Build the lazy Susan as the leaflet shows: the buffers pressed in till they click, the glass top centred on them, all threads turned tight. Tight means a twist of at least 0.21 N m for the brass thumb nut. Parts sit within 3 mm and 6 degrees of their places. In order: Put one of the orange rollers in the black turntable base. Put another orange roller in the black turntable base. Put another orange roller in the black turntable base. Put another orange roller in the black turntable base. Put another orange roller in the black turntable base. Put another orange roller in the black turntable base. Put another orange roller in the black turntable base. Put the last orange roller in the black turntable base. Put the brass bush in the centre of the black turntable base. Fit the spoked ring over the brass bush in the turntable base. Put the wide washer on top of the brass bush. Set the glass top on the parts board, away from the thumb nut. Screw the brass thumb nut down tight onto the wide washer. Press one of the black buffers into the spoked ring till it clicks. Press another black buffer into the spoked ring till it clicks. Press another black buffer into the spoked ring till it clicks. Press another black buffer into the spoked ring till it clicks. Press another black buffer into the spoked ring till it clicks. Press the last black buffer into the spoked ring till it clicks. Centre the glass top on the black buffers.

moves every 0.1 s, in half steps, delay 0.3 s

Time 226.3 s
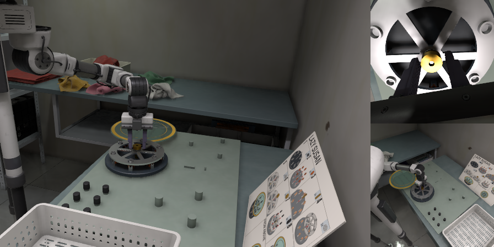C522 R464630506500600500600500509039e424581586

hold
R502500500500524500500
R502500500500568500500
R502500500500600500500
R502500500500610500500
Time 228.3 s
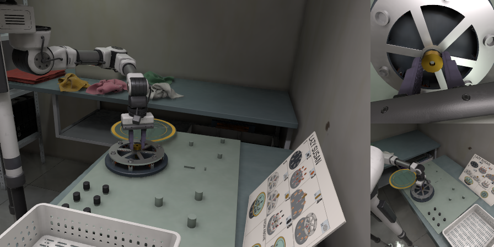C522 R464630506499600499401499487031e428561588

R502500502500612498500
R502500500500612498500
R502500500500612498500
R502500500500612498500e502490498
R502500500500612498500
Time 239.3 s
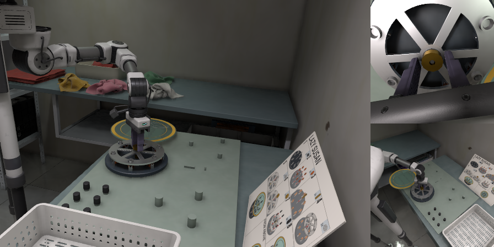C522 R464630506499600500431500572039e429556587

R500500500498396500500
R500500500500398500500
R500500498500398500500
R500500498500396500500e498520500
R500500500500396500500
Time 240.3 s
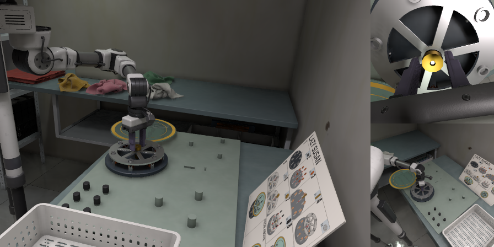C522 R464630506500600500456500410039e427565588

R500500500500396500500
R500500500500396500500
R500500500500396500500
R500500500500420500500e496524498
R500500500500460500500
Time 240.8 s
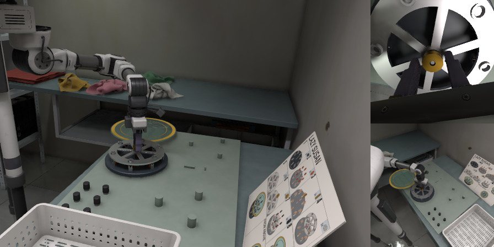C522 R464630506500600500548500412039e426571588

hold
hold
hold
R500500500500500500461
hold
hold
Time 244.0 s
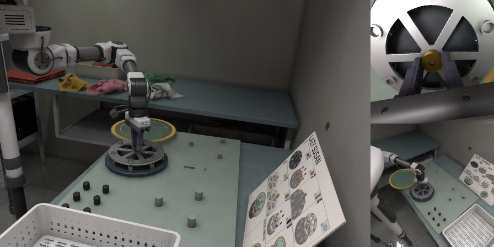C522 R464630506499600499457500590031e429555587

R500500500
hold
R500500500500524500500
R500500500500566500500
R500500500500572500500
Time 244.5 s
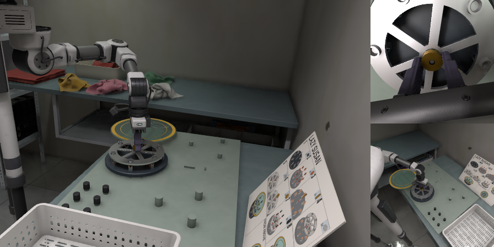C522 R464630506499600499475500597031e429554587

R500500500500540500500
hold
hold
R500500500500542498500e498502502
R500500500500578498500
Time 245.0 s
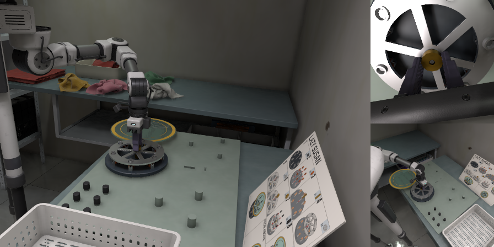C522 R464630506499600500514501599030e430552587

R500500500500562500500
hold
hold
hold
R500500502500504500511
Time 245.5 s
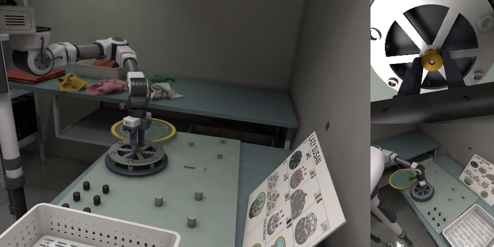C522 R464630506499600500549501587031e430552587

hold
hold
hold
hold
hold
R500486498500498500500
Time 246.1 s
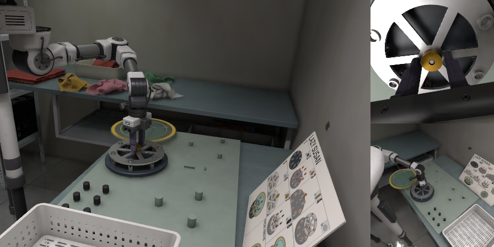C522 R464630506499600500550501587042e429552587

R500462498
R493452480500492500500
R482460445500484500500
R473478415502480500494
R470496401500480500500
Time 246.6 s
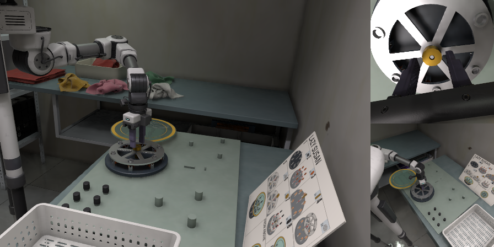C522 R464624504500600499548501588042e430549586

R470508397500480500500
R468510397500480500500
R468510395500480500500
R468510395498480500500e553522406
R470516399498480500500
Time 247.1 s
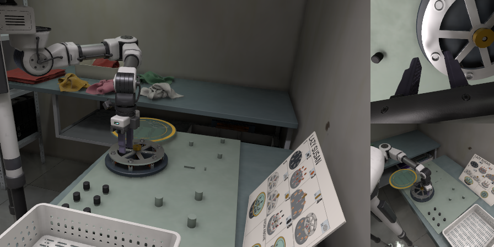C522 R456622479500600501531499595036e447548567

R473524407500480500500
R479532429500482500500
R487536462498486500500
R496530488498492500500
R500518498
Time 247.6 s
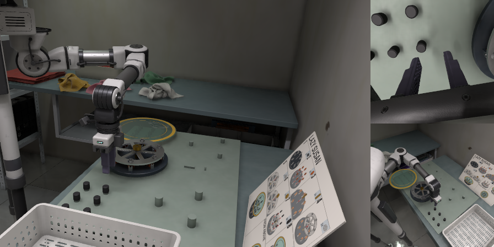C522 R448627456500600501515499599036e457553546

R500508498
R500502500500500500500
hold
hold
hold
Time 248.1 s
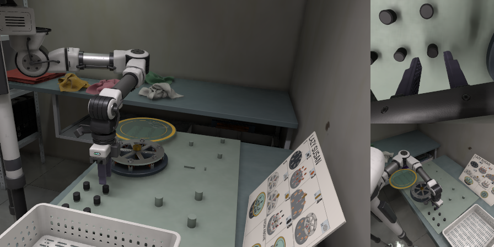C522 R447633452500600501509499600036e458557540

R500522500500498500500
R500542500500496500500
R500544500
R500532502
R500520500
R500510500
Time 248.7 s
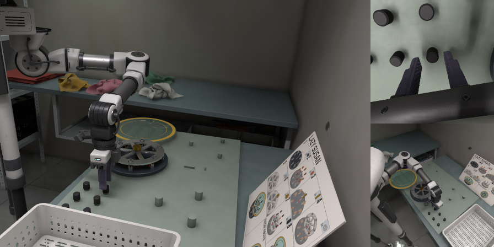C522 R448639453500600501507499600036e459560539

R500504500
hold
R500500500500498500464
hold
hold
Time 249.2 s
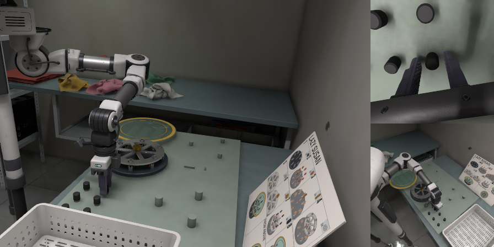C522 R447642453500600501507499600036e459561539

hold
hold
hold
R500502500
hold
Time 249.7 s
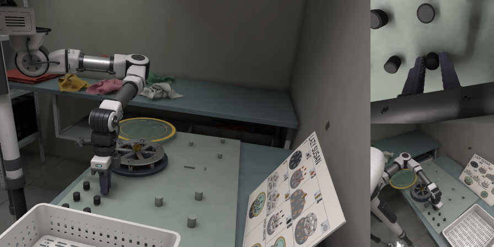C522 R447642453500600501507499600019e459561539

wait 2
R500474500500498500500
R500444502500494500500
R501418514500488500500
R507410530500482500500
R516430561500480500500
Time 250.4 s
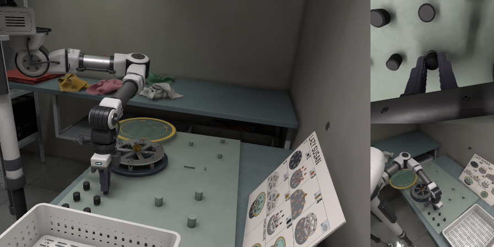C522 R448636453500600500505500600019e458558540

R521460589500480502500
R524480605500480502500
R526490609500482500500e442496604
R526494609502482500500
R526494609502482500500
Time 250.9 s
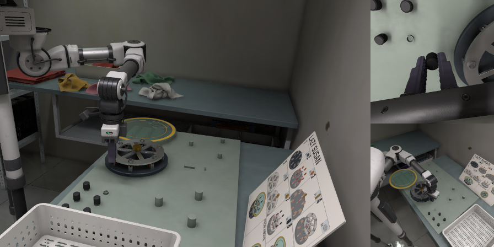C522 R452621471499600500487500599019e451549560

R526494609500482500500
R526494609500482500500
R526494609502484500500
R528494607502484500500
R528492605500482500500
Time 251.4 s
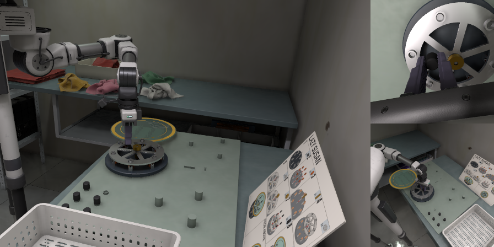C522 R459619500499600499471500596019e431548585

R524494599500482500500
R515506571502486500500
R509518538502492500500
R505518514500496500500
R504510506
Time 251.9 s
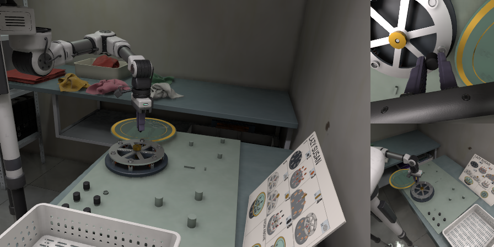C522 R465618525499600500457500590019e413546597

R500504502
hold
hold
hold
R500514500502498498500
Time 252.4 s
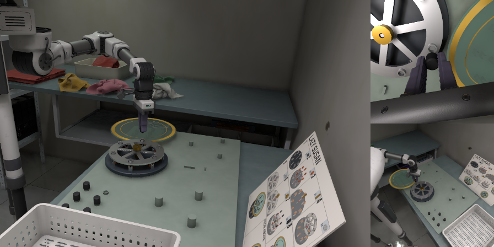C522 R466621528499600500455500589019e412547598

R500530500502496498500
R500534498500496500500
R500528500
R500522500
R500516500
R500514500
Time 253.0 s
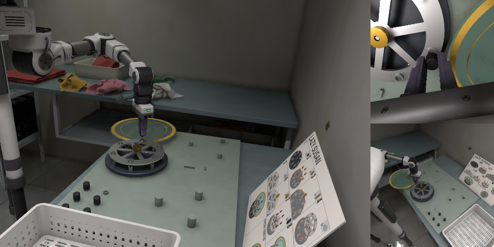C522 R466626527500600500453500588019e413550598

R500516500
R500522500
R500526500
R500528500
R500524500
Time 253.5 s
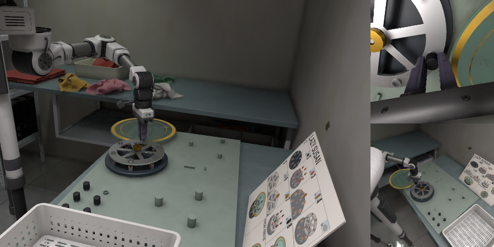C522 R466629527500600500453500588019e413552598

R500516500
R498508500
R498502502
R498496502e498504500
hold
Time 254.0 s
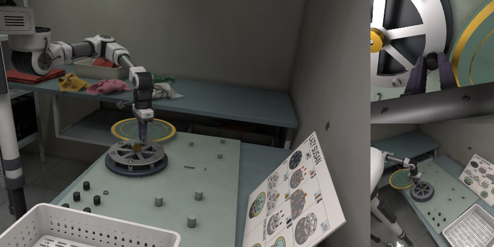C522 R466630527500600500453500588019e413552598

R500496500
hold
hold
R500496502500500500512
hold
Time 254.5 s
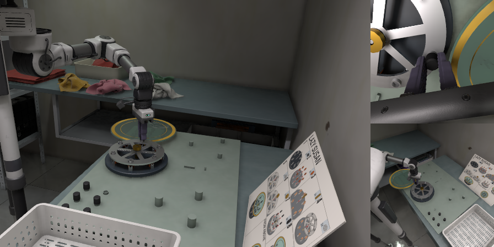C522 R466630527500600500453500588019e413552598

hold
hold
hold
hold
R500496498500500500505
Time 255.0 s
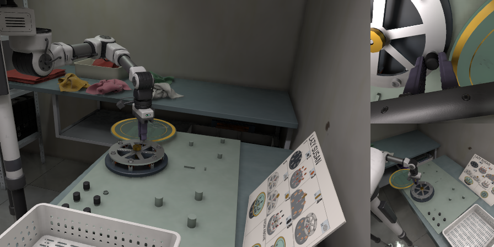C522 R466629528500600501453500588031e413552598

R498474496500498500500
R492454488500496500500
R480460457498490500500
R465478423498486500500
R455492406500486500500
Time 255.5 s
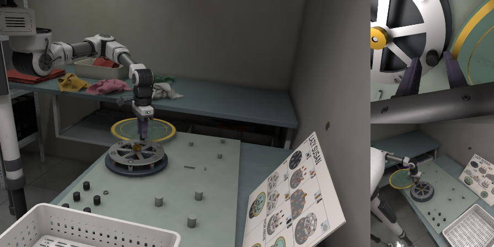C522 R465624527500600501451499587036e413549598

R454500402500486500500
R454504400500486502500
R454504400500486502500
R454502400500484500500e577514433
R454502400498484500500
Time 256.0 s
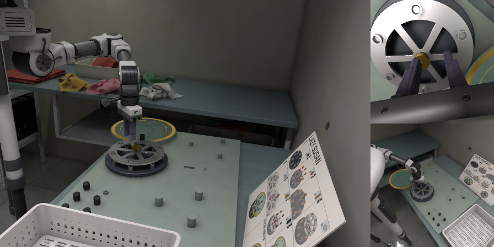C522 R454621503500600500441500580036e428548588

R454504400498486500500
R454504402498486500500
R454502402498486500500
R456504402500486500500
R459522410500484502500
